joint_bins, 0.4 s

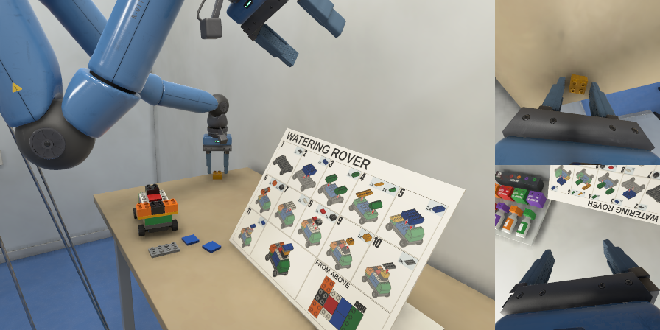R joints 4 12 141 0 -98 -32, 551 -249 456, 81 -6 -58, -25 86 -44, 94. L joints 20 29 46 0 -75 57, 556 391 32, 0 0 -100, -98 22 0, 47. Torso joints 786. Base. Camera 293 -762 449, 29 90 -32, 95 -30 3

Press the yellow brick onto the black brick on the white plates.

128 128 128 128 128 128 255 128 127 130 128 127 128 0 128 128 128 128
